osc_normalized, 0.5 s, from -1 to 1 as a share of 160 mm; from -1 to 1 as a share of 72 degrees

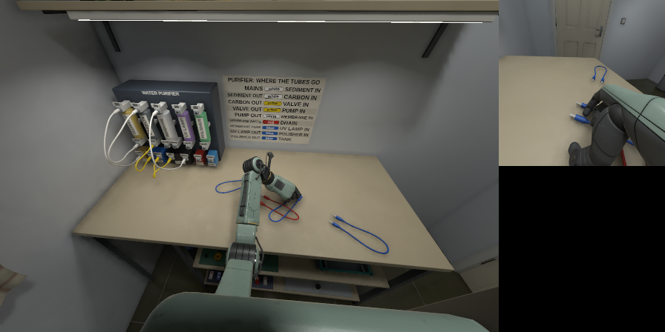R -116 -634 12, -27 -39 -88, -82 57 0, 40, tips 20 16 141, 20 96 141, 8 53 89, -13 48 80. Base. Head -86 43. Camera 36 -83 690, 5 -73 -68, -100 -7 0

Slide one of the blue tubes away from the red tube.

[-0.012, -0.015, -0.069, 0.001, -0.002, 0.074, 0.54, 0.013, 0.040, -0.044, 0.008, -0.042, -0.039, 0.000, 0.000, 0.000, 0.000, 0.000, 0.000, 0.000, 0.000, 0.000, 0.000, 0.000]
